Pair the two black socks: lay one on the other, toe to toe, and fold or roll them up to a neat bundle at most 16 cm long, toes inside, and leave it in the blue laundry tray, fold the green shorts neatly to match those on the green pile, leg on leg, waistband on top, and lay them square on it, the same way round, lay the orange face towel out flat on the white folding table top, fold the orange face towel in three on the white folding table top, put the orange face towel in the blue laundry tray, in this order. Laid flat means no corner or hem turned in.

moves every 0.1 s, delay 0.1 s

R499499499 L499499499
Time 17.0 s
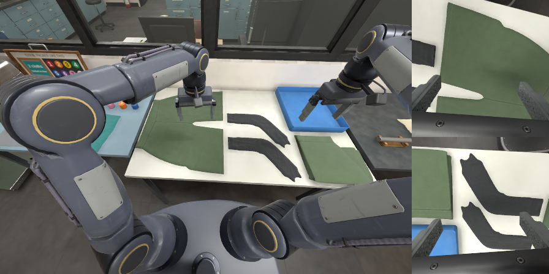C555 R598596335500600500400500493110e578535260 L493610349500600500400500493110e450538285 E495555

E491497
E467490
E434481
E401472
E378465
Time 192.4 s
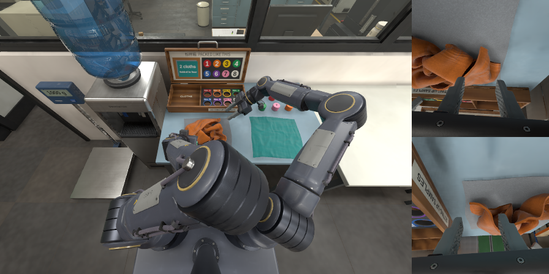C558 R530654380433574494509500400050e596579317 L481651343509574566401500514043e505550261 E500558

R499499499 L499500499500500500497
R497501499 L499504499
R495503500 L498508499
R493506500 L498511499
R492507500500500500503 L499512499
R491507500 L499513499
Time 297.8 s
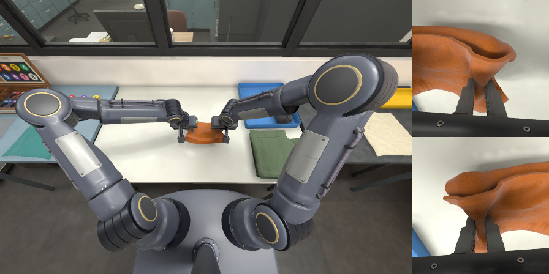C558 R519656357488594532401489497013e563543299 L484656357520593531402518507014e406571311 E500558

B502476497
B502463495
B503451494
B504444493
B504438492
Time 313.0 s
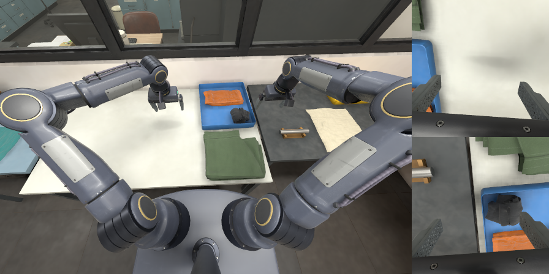C558 R577632373499598518400500493110e589547289 L459632370499598517400500494110e403566305 E500558

done
